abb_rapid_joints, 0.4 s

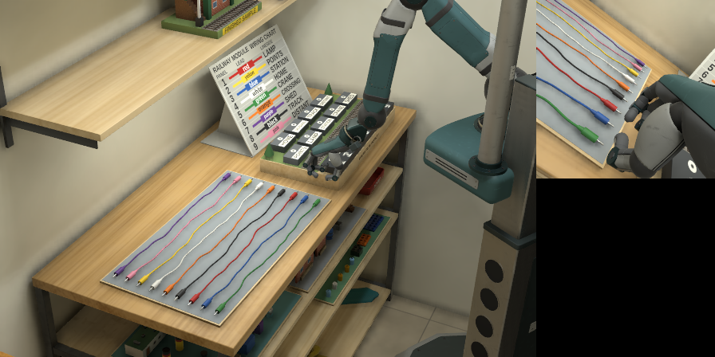R joints -44 40 133 -31 16, 370 329 892, -9 15 -99, 86 51 0, 9, tips 17 29 106, 18 65 107, 6 43 74. Torso joints 723. Base. Camera -1200 1541 2102, 71 -47 -52, -55 -84 0
MoveAbsJ [-43.7,40.2,132.5,-30.8,16.3], vmax, fine, tool0;
g_MoveTo 9.5;
Set_thumb [17.0,29.4,106.1];
Set_index [17.9,64.6,107.2];
Set_middle [6.3,43.2,74.1];
Set_torso [723.1];
Set_base [0.0,0.0,0.0];

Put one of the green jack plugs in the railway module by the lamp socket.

MoveAbsJ [-43.7,38.9,132.9,-29.9,16.2], vmax, fine, tool0;
g_MoveTo 9.6;
Set_thumb [17.0,30.1,105.2];
Set_index [17.8,64.7,107.2];
Set_middle [6.3,43.3,74.2];
Set_torso [696.8];
